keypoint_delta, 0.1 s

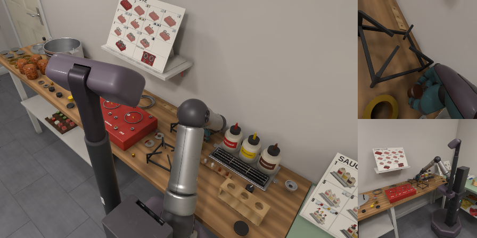R 194 924 933, 0 100 0, 0 0 100, 13, tips 15 27 125, 15 68 126, 6 43 74, -10 40 66, -21 39 60. Base. Camera 942, 3 65 76, 100 -5 0

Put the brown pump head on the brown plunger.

R500499500500500513500500486t501517494i502483494m500500497r500500497l501501497 B500500500
